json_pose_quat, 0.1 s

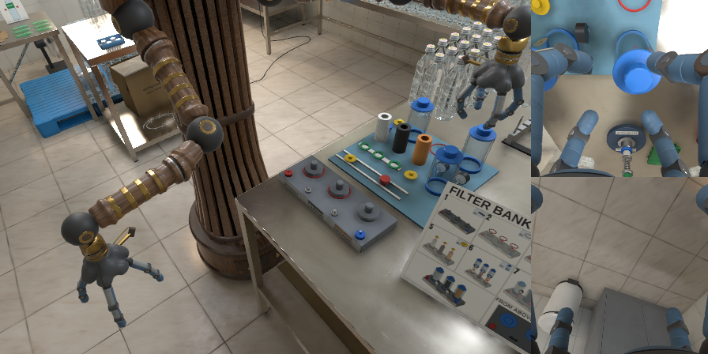R 625 -553 -6, 0 0 -100, 98 -17 0, 195, tips 0 -110 179, 109 0 179, 0 109 179, -109 0 179. L 740 648 239, 0 -2 -100, -82 58 -1, 87, tips 0 53 179, 53 0 179, 0 -53 179, -53 0 179. Base. Camera 1322 -325 924, -68 26 -69, 43 90 -8
{"right": {"position": [0.625, -0.553, -0.006], "rotation": [0.002, 0.766, 0.643, 0.001], "gripper": 0.195, "thumb": [0.000, -0.110, 0.179], "index": [0.109, 0.000, 0.179], "middle": [0.000, 0.109, 0.179], "ring": [-0.109, 0.000, 0.179]}, "left": {"position": [0.740, 0.648, 0.239], "rotation": [0.006, 0.460, -0.888, 0.007], "gripper": 0.087, "thumb": [0.000, 0.053, 0.179], "index": [0.053, 0.000, 0.179], "middle": [0.000, -0.053, 0.179], "ring": [-0.053, 0.000, 0.179]}, "base": [0.000, 0.000, 0.000]}

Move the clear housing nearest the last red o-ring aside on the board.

{"right": {"position": [0.625, -0.553, -0.007], "rotation": [0.001, 0.766, 0.643, 0.001]}, "left": {"position": [0.748, 0.677, 0.222], "rotation": [0.000, 0.461, -0.888, 0.002], "gripper": 0.086}}
